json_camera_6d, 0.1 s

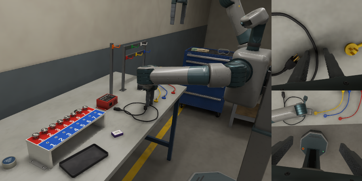R 270 -443 1338, -5 93 37, 61 -26 74, 128. L 101 98 1515, -5 93 37, 61 -26 75, 38. Camera 662, 5 -93 -37
{"right": {"position": [0.270, -0.443, 1.338], "rotation": [-0.788, -0.266, 0.556, 0.614, -0.264, 0.744], "gripper": 0.128}, "left": {"position": [0.101, 0.098, 1.515], "rotation": [-0.790, -0.260, 0.555, 0.611, -0.262, 0.747], "gripper": 0.038}}

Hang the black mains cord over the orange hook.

{"right": {"position": [0.270, -0.443, 1.338], "rotation": [-0.788, -0.266, 0.556, 0.614, -0.264, 0.744], "gripper": 0.128}, "left": {"position": [0.100, 0.098, 1.515], "rotation": [-0.790, -0.261, 0.554, 0.611, -0.262, 0.747], "gripper": 0.000}}
